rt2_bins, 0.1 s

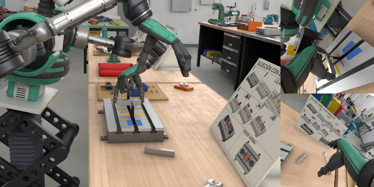R 468 -400 258, 0 1 -100, 100 0 0, 96, tips 15 -12 123, 21 106 124, 4 106 125, -13 107 122, -28 104 102. L 378 -66 74, 6 -33 -94, 99 16 1, 58, tips 15 2 124, 16 -97 126, 7 -45 63, -10 -43 56, -22 -42 51. Base. Camera 403 -1261 437, 1 96 -27, 100 0 4

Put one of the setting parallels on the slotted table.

0 128 128 128 128 128 128 0 128 128 128 128 128 128 128 128 128 128 128 128 128 128 128 128 128 127 128 128 128 141 128 128 128 128 128 128 128 128 128 128 128 128 128 128 128 128 128 128
